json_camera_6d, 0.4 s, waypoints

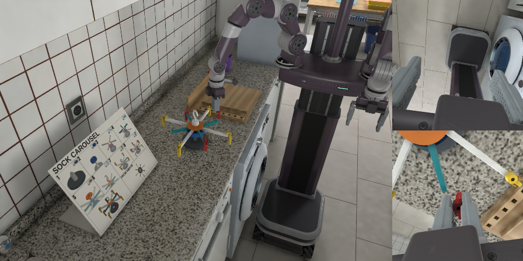R 92 -110 1514, 0 80 60, -34 -56 75, 14. L 631 -23 1198, 0 80 60, -92 -23 31, 94. Base. Camera 971, 0 -80 -59
{"right": {"position": [0.092, -0.110, 1.514], "rotation": [-0.939, 0.209, -0.273, -0.344, -0.562, 0.753], "gripper": 0.014}, "left": {"position": [0.631, -0.023, 1.198], "rotation": [-0.389, 0.547, -0.741, -0.921, -0.233, 0.311], "gripper": 0.094}, "base": [0.000, 0.000, 0.000]}

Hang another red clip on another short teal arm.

{"right": {"position": [0.093, -0.084, 1.534], "rotation": [-0.938, 0.212, -0.276, -0.348, -0.556, 0.755], "gripper": 0.000}, "left": {"position": [0.630, -0.024, 1.199], "rotation": [-0.389, 0.548, -0.741, -0.921, -0.233, 0.311], "gripper": 0.094}, "base": [0.000, 0.000, 0.000]}
